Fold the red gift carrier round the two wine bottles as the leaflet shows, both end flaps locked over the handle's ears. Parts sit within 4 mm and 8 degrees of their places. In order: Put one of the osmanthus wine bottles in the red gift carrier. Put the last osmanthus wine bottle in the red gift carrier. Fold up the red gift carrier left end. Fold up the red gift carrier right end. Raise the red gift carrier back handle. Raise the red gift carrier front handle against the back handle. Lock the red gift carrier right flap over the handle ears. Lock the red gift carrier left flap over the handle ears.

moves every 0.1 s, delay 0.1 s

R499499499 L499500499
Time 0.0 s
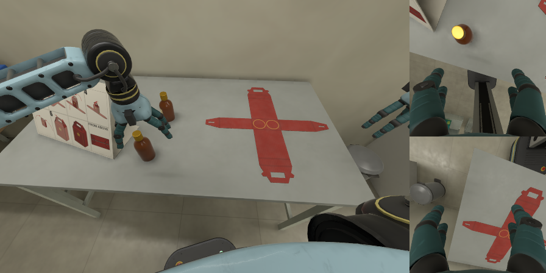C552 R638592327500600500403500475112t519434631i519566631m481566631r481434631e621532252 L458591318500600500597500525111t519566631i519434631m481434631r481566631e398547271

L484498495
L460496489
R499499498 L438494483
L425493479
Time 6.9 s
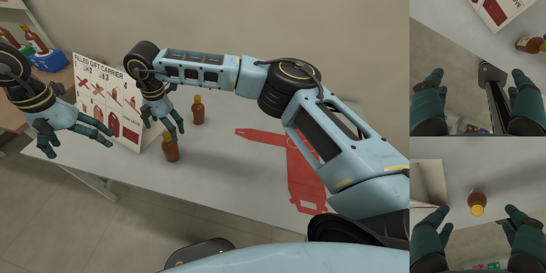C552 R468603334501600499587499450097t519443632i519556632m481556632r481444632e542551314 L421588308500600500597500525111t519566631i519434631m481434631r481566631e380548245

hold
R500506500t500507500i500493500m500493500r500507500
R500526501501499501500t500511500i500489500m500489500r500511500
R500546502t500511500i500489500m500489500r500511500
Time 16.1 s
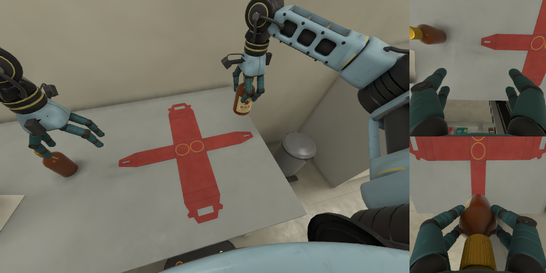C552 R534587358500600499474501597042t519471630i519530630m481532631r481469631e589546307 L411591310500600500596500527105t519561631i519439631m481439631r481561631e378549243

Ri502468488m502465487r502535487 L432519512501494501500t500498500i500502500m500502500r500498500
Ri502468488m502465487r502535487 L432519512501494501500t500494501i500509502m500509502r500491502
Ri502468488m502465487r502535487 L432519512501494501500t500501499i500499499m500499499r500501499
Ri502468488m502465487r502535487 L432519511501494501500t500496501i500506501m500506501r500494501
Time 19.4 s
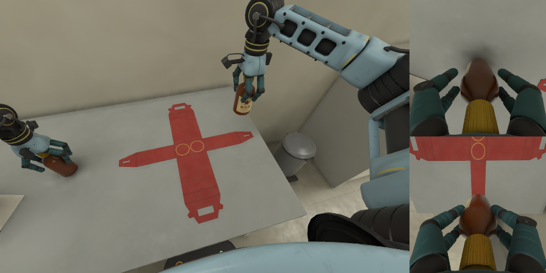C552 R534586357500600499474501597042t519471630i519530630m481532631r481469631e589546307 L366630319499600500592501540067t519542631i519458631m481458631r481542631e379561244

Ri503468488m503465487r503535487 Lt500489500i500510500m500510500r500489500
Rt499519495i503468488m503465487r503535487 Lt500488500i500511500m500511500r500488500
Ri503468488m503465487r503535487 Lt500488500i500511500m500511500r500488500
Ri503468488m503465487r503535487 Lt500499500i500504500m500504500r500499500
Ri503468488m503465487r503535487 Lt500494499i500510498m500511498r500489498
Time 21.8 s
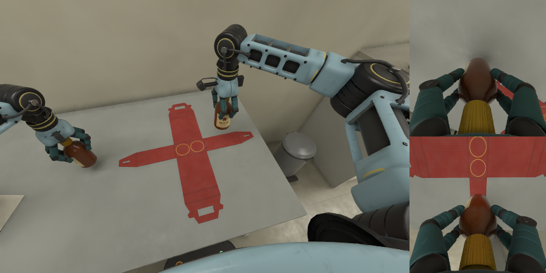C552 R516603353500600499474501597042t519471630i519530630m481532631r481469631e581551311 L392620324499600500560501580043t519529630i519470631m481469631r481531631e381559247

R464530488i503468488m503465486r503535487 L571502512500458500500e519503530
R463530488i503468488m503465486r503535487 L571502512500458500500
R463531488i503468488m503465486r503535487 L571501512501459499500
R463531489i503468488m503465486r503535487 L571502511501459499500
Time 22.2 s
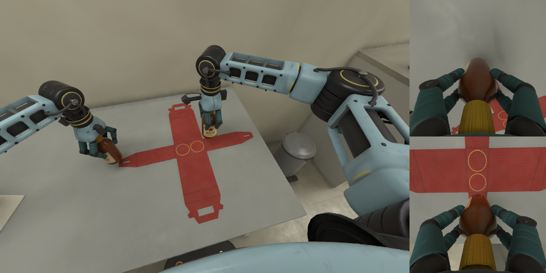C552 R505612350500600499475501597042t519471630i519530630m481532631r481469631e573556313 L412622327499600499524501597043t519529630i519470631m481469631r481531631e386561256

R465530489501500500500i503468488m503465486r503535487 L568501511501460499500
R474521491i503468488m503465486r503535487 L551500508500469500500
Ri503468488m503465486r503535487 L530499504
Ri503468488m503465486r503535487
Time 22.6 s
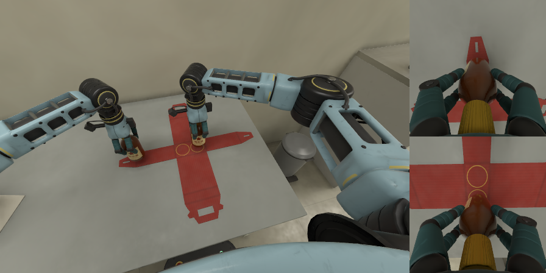C552 R493623347501600500475500597042t519471630i519530630m481532631r481469631e563560314 L434623331500600499478501598043t519529630i519470631m481469631r481531631e394563265

Ri503468488m503465486r503535487
Ri503468488m503465486r503535487
Ri503468488m503465486r503535487
R500502499500501501500i503468488m503465486r503535487
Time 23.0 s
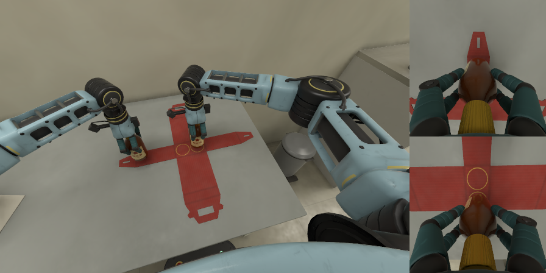C552 R492623346500600500475500597042t519471630i519530630m481532631r481469631e562561315 L436623332500600499475501597043t519529630i519470631m481469631r481531631e396563267

R499511498500503501500i503468488m503465486r503535487
R499518498500505500500i503468488m503465486r503535487
R499518498500504500500i503468488m503465486r503535487
R500513498i503468488m503465486r503535487
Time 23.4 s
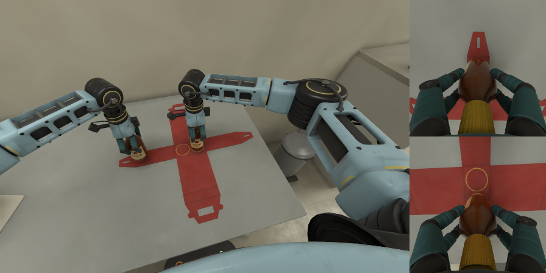C552 R492627346500600500479500598042t519471630i519530630m481532631r481469631e562562314 L436623332500600499475501597043t519529630i519470631m481469631r481531631e396563267

R501507498i503468488m503465486r503535487
Ri503468488m503465486r503535487
Ri503468488m503465486r503535487
Ri503468488m503465486r503535487
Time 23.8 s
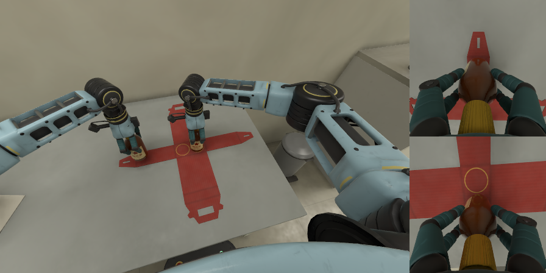C552 R492630346500600500480500598042t519471630i519530630m481532631r481469631e561564314 L436623332500600499475501597043t519529630i519470631m481469631r481531631e396563267

Ri503468488m503465486r503535487
R501501499i503470491m502465486r502535487
Rt499511499i503479495m503477494r503524494
Rt499497504i502495503m502492502r502507502
Rt499477504i501517504m501518504r501481504
Rt500465500i500533500m500528501r500471501
Rt500469498i500531499m500528499r500472499
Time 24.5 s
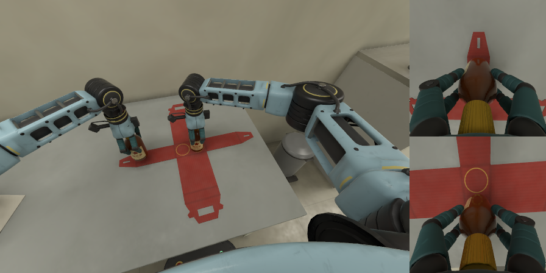C552 R492630347500600500480500598050t518466633i519532633m481534633r481467633e561564315 L436623332500600499475501597043t519529630i519470631m481469631r481531631e396563267

Rm500521497r500480497
Rt500493498i500512497m500513497r500487497
hold
R503498499t500503500i500498499m500498499r500503499 L502498499
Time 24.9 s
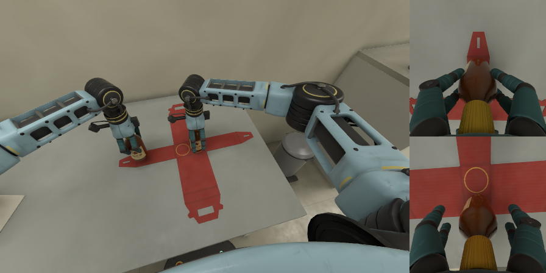C552 R492630346500600500480500598110t518435632i519562632m481562632r481439632e561564314 L436623332500600499475501597043t519529630i519470631m481469631r481531631e396563267

R517491504499500500500t500512500i500489500m500489500r500511500 L516499503500499500500
R535482509498499500500t500512500i500488500r500512500 L533500508500498499500
R550476513497499499500t500511500i500489500m500489500r500511500 L548501511
R558475515497498499500t500511499i500490499m500490499r500511499 L556501513500497499500
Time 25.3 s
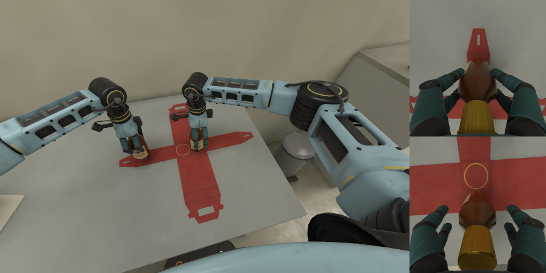C552 R496628348500600499480501598096t518444632i519556632m481556632r481444632e565563314 L440623333500600499474501597043t519529630i519470631m481469631r481531631e399563269

R560484517496498499500t500511496i500489497m500490498r500511496 L557501513500497500500
R557498518496498499500t500511491i500489492m500489493r500511491 L556501513501497500500
R546521517496498499500t500517483i500486485m500487486r500515484 L552502512501498499500
R532541515496498499500t500515485i500484483m500484483r500515484 L549503511i501531489m501533488r501467488
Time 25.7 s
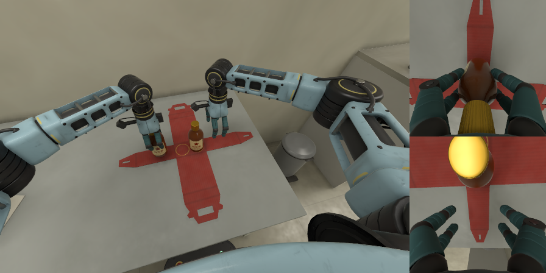C552 R514623353500600495478504597070t518457628i519544629m481545630r481457628e576560312 L457624337500600498471502596043t519529630i519470631m481469631r481531631e410564277

R520556513496498498500t500505498i500494499m500493499r500506499 L544504510i501531489m501533488r501467488
R511560510497498498500t500499499i500498497m500498496r500502497 L540504509i501531489m501533488r501467488
R506546506t500500499i500499499m500500499r500501499 L529503506i501531489m501533488r501467488
R503527502t500509494i500488493m500488493r500512493 Li501531489m501533488r501467488
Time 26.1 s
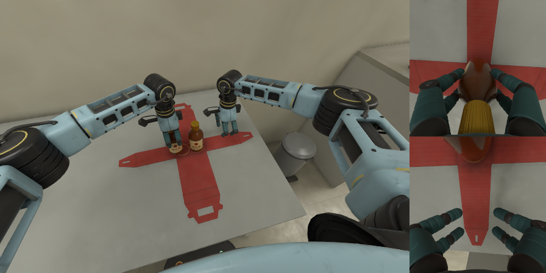C552 R522635357502600491476509597046t519469617i519532619m481532620r481468618e576566311 L470626341501600499470502595043t519529630i519470631m481469631r481531631e423565282

Rt499503496i500498496m500498496r500502496 Li501531489m501533488r501467488
Rt500500499i500500499m500500499r500500499 Li501531489m501533488r501467488
Rt500504497i500494496m500494496r500506496 Li501531489m501533488r501467488
R499499499500500500500t500500499i500500499m500500499r500500499 Li501531489m501533488r501467488
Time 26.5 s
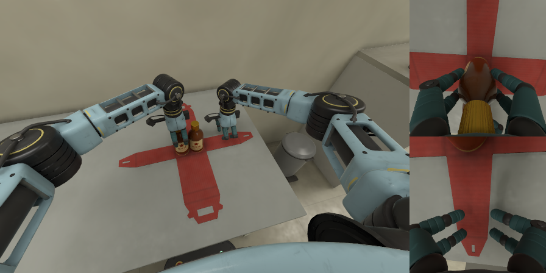C552 R523645358503599490475510596039t518473613i519528615m481529615r481473614e574569311 L476627342501600499470501595043t519529630i519470631m481469631r481531631e427566283

Rt500504498i500494497m500493497r500506497 Li501531489m501533488r501467488
Rt500497501i500503499m500502499r500496500 Li501531489m501533488r501467488
Lt499481495i502531489m502533488r501467488
Li502531489m502533488r502467488
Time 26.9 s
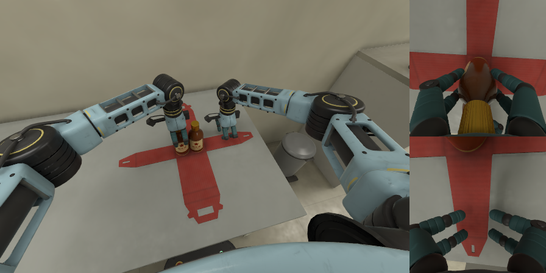C552 R523645359502599490475511596033t518475612i519524613m481525613r481476612e574569311 L476627342501600499470501595043t519529630i519470631m481469631r481531631e427566283

Rm500502499 Li502531489m502533488r502467488
R498499498 L498498498i502531489m502533488r502467488
Li502531489m502533488r502467488
Li502531489m502533488r502467488
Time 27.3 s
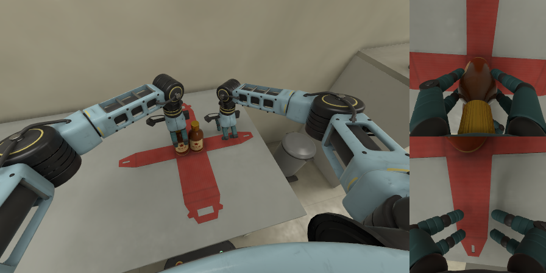C552 R523645359502599490475511596039t518472613i519528612m481528612r481472612e573569311 L476627342501600499470501595043t519529630i519470631m481469631r481531631e426566283

Li502531489m502533488r502467488
Li502531489m502533488r502467488
Li502531489m502533488r502467488
Li502531489m502533488r502467488
L500500499500501501500i502531489m502533488r502467488
L501505500500503501500i502531489m502533488r502467488
L501508500500504501500i502531489m502533488r502467488
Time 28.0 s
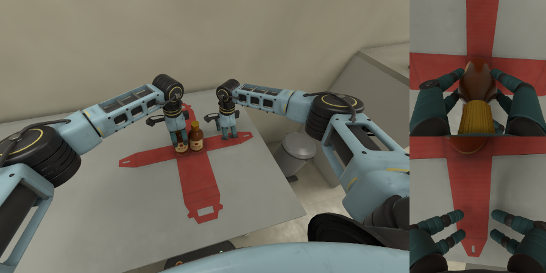C552 R523645358502599490475510596039t518472613i519528612m481528612r481472612e573569311 L475627342501600499471501596043t519529630i519470631m481469631r481531631e426566283

L501509500501504501500i502531489m502533488r502467488
L500506499i502531489m502533488r502467488
Li502531489m502533488r502467488
L500500498i502531489m502533488r502467488
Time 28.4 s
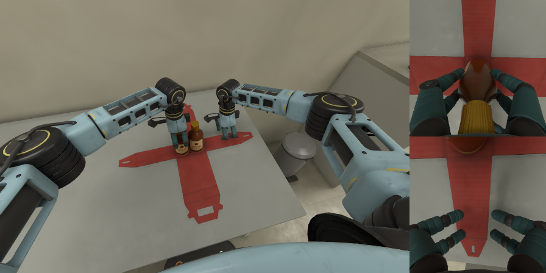C552 R523645358502599490475511596039t518472613i519528612m481528612r481472612e573569311 L476630343500600499474501597043t519529630i519470631m481469631r481531631e428567283

Li502531489m502533488r502467488
Li502531489m502533488r502467488
Li502531489m502533488r502467488
L500500499i502531489m502533488r502467488
Lt499487498i502521494m502522494r502478494
Lt499501503i501504502m501506502r501494502
Lt500521504i500483504m500486504r500514504
Lt500533501i500467501m500468501r500531501
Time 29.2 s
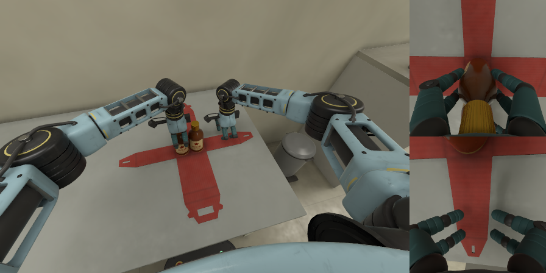C552 R523645359503599490475510596039t518472613i519528612m481528612r481472612e573569311 L476630343500600500474500597044t518531631i519470631m481468631r481532631e428567283

Lt500530498m500470499
hold
L499499498t500508498i500488497m500488497r500513497
hold
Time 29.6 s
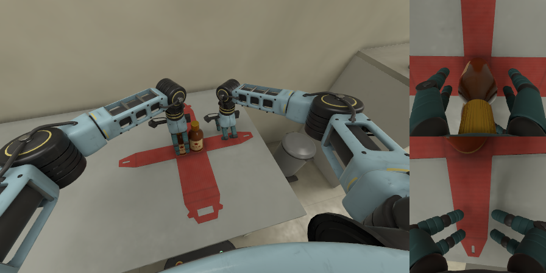C552 R523645359502599490475511596039t518472613i519528612m481528612r481472612e573569311 L476631343500600500474500597105t518562632i519440633m481441633r481559633e428567283

L498498498t500498500i500502499m500502499r500498499
L489494496499500500500t500489499i500510499m500510499r500489499
R499498499 L478488493t500489500i500511500
R499498499 L469484490498500499500t500489499i500511499m500511499r500489499
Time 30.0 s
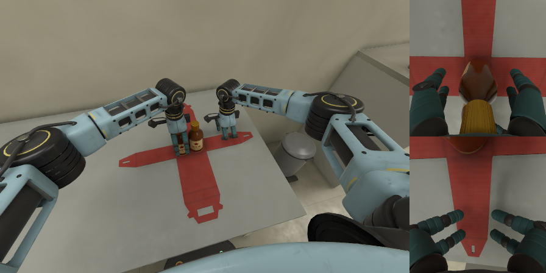C552 R523645359502599490475510596039t518472613i519528612m481528612r481472612e573569311 L475630342500600499474500597106t518562632i519439632m481439632r481561632e427567283

L464481489498500499500t500488500i500511500m500511500r500489500
L463481489497500499500t500488497i500511497m500512496r500488495
L463482489t500488490i500512491m500512491r500487490
L462485489497500500500t500485484i500514486m500515485r500485485
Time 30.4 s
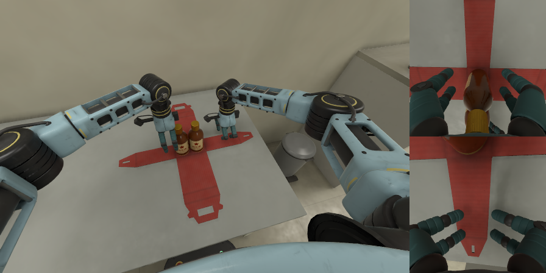C552 R523644359502599490475510596039t518472613i519528612m481528612r481472612e573569311 L465625340501600498474502597078t518546631i519452631m481452631r481547631e418565281

L461490490t500486484i500516483m500515484r500485484
L463501492497500500500t500497500i500507499m500507499r500493499
L466512494t500500499i500502497m500502497r500498497
L473524496497500499500t500497498i500502499m500503499r500497499
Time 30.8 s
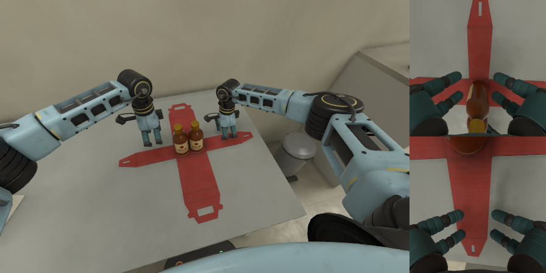C552 R523644359502599490475510596039t518472613i519528612m481528612r481472612e573569311 L453621337501600495474505597046t519531616i519469617m481469617r481531616e409563277

L480532499t500488492i500513493m500513493r500487493
L486538501498500499500t500497496i500501496m500502496r500498496
L490539502498500500500t500498499i500503498m500503498r500496498
L493540502498500500500t500495496i500509494m500509494r500491494
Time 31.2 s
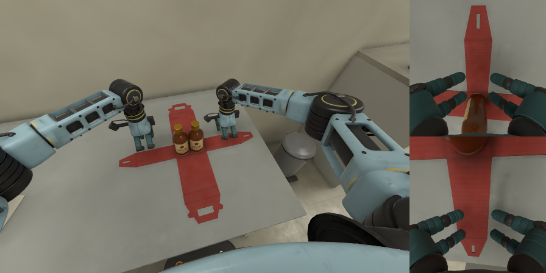C552 R523644359503599490475510596039t518472613i519528612m481528612r481472612e573569311 L446630337502600492475508596034t519525613i519475615m481475614r481524614e407567275

L494539502498500500500t500500499i500500499m500499499r500500499
L496529501t500497498i500504497m500504497r500496497
L497517500t500505502i500494501m500493501r500508502
Li500495500r500506501
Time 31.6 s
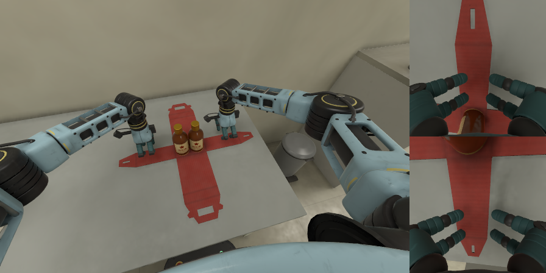C552 R523644359503599490475510596039t518472613i519528612m481528612r481472612e573569311 L444643338502599489474511596031t518524611i519477612m481477612r481522611e410572275

Lt500504501
hold
hold
hold
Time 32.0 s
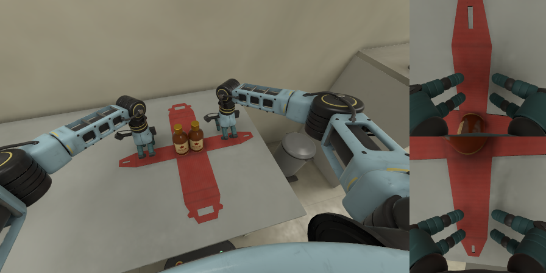C552 R523644359503599490475510596039t518472613i519528612m481528612r481472612e573569311 L443645338502599490474511596040t518528612i519472612m481472612r481528612e411573275

hold
L500499499
R501500499
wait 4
R500508498 L501508498
R500515498 L501516498
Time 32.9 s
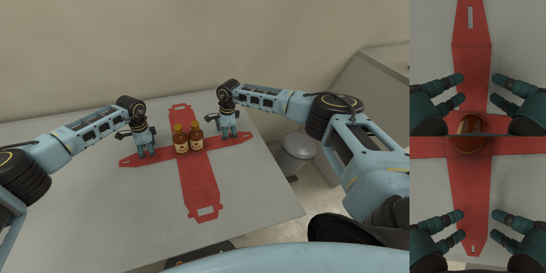C552 R523645359503599490475510596039t518472613i519528612m481528612r481472612e573569311 L443645338502599490474511596040t518528612i519472612m481472612r481528612e411573275

R500518497 L501519497
R500515496 L501515497
R501509494 L501509495
R502504492 L501504491
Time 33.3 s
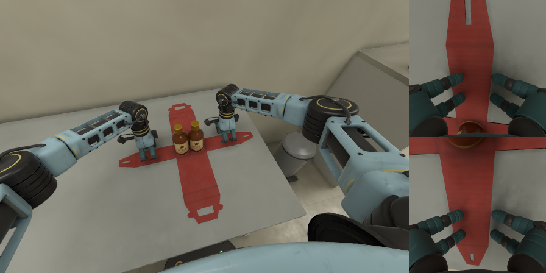C552 R523650358503599490475511596039t518472613i519528612m481528612r481472612e572571311 L444650337502599489474511596040t518528612i519472612m481472612r481528612e412575275

R503501489 L502501489
R503500488 L503501487
R504500483 L504501483
R506500478 L505501478
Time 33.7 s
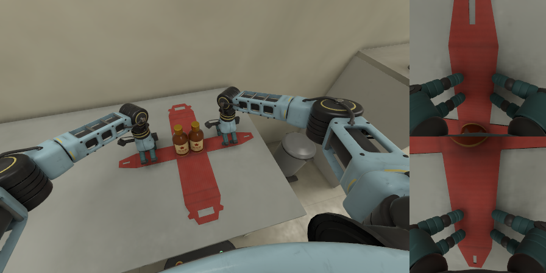C552 R524651356502599490475510596039t518472613i519528612m481528612r481472612e575571310 L444650335502599490474510596040t518528612i519472612m481472612r481528612e410575274

R508500470 L507501470r500501501
R509501464 L509501463
R511501457i500501501m500501501e527496490 L511501457
R512501453e529494488 L512501452
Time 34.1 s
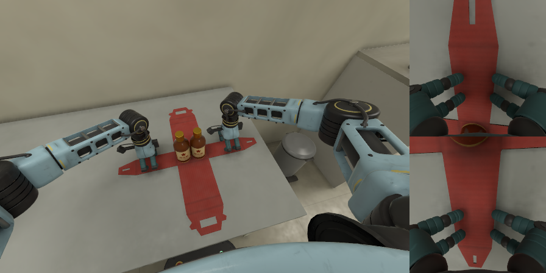C552 R526650347502600491475510596039t518472613i519528612m481528612r481472612e581571308 L447650326502600491474510596040t518528612i519472612m481472612r481528612e405575271

R513500450 L513501449
R514501448 L514501447
R514501447 L514501447e483500484
R514501448 L514501448
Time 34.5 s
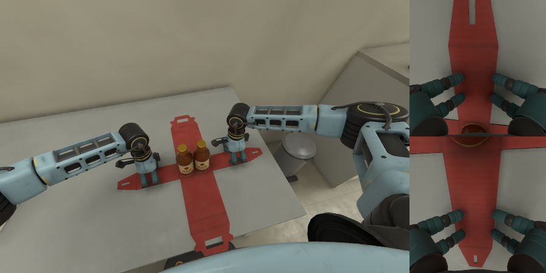C552 R530650332502600491475509596040t518472613i519529613m481529613r481472612e591569304 L451650311502600491474509596040t518528612i519472612m481472612r481528612e397576265

R513501451 L512501451
R511501456 L511501456
R509501464m500499500 L509501464r500501501
R507501473i500499500 L507500473t500501501
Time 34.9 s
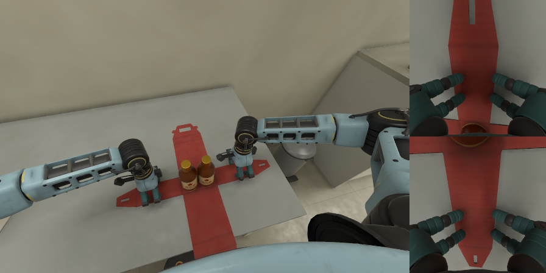C552 R534650318502600491475509596040t518472613i519529613m481529613r481472612e599568299 L454650297502600491474509596040t518528612i519472612m481472612r481528612e393576260

R503499487 L503498486
R500495498i500499499m500499499 L500494497
R499483505 L499483504
R498470506 L496471508t500499500
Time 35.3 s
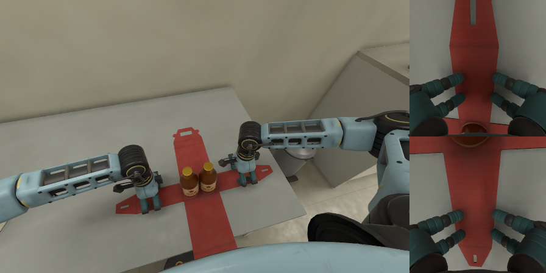C552 R535649314503599490475510596040t518472613i519528612m481528612r481472612e601568297 L455649293502599490474510596041t518529613i519472612m481472612r481529613e391576259

R499458501 L486463514t500499499r500499499
R499452495 L473460519
R500449491 L463460525
R499447490 L459460527
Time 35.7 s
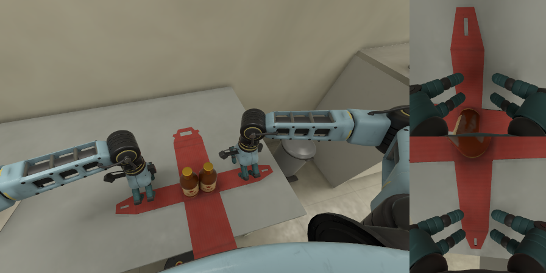C552 R534637314502599490475510596039t518472613i519528612m481528612r481472612e603564296 L450638298502599490474510596040t518528612i519472612m481472612r481528612e389571258

R500447489 L458460528
R500449490 L457460529
R500463492 L458460529
R500479495 L460462527
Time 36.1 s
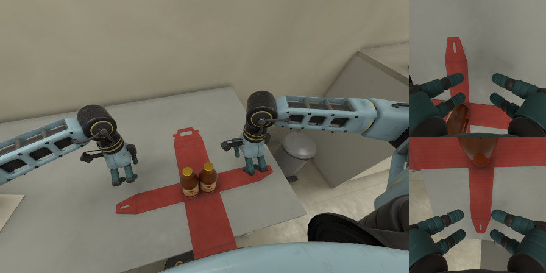C552 R534620311502600491475510596039t518472613i519528612m481528612r481472612e606559294 L437625307502599490474511596040t518528612i519472612m481472612r481528612e386565256

L471472519
L483484511
hold
hold
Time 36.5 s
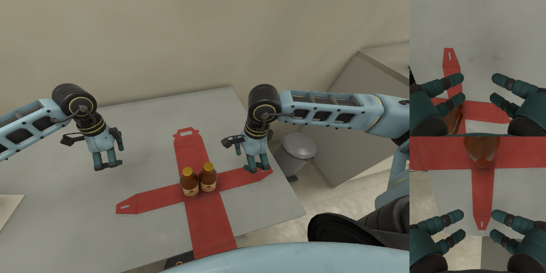C552 R534617310503599490475510596039t518472613i519528612m481528612r481472612e606558294 L428617313503599489475511596040t518528612i519472612m481472612r481528612e385561255

hold
hold
B500497496
B498489485
B496478470
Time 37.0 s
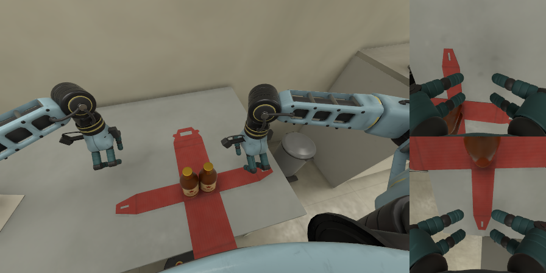C552 R535617311503599490475510596039t518472613i519528612m481528612r481472612e606558294 L428617314502599490475511596040t518528612i519472612m481472612r481528612e385561255

B494467454
B493458441
B491451433
B490448429
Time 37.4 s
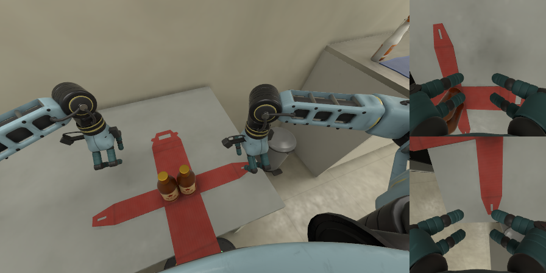C552 R535617310503599490475510596039t518472613i519528612m481528612r481472612e608557294 L429617314502599490475511596040t518528612i519472612m481472612r481528612e386561255

B489448428
B490452432
B492457441
R498499498 B494466452
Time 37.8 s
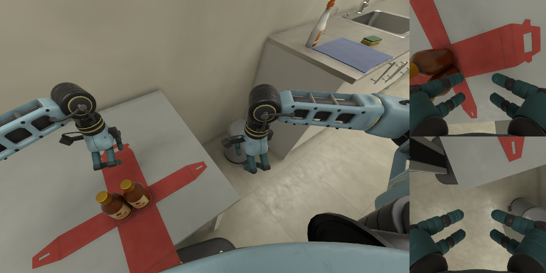C552 R534617310502599490475510596039t518472613i519528612m481528612r481472612e610557291 L428617313502599489475511596040t518528612i519472612m481472612r481528612e388561257

Re498496502 L497501499 B496476467
B498488483
hold
hold
